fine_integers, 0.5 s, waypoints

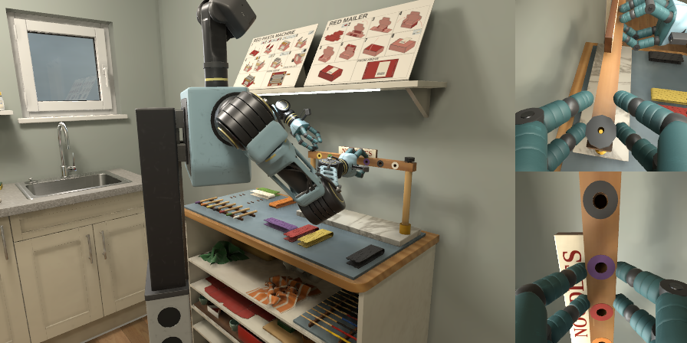R 601 184 1146, 87 50 1, 1 1 -100, 21, tips 18 -18 131, 19 19 131, -19 19 131, -19 -18 130. L 516 397 1190, 43 -63 -64, -83 -56 0, 18, tips 19 19 130, 19 -15 129, -19 -21 130, -19 21 131. Base. Camera -86 -911 1368, 25 95 -20, 96 -26 -2
60139,18432,114614,-14033,8098,-8182,2065,1780,-1810,13086,1857,1876,13061,-1857,1876,13061,-1857,-1811,13033,51639,39694,119048,22415,-11854,10459,1779,1858,1919,12970,1857,-1480,12868,-1857,-2146,13041,-1857,2124,13097,0,0,0

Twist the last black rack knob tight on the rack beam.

60059,18439,114212,-14101,8069,-8191,599,1763,1397,11386,1957,-2614,9865,-1757,-2529,10056,-1757,2796,9230,51900,40270,118919,28553,141,13188,4186,1858,2904,13085,1857,-2880,13068,-1857,-2928,13118,-1857,3025,13097,5,-9,-6
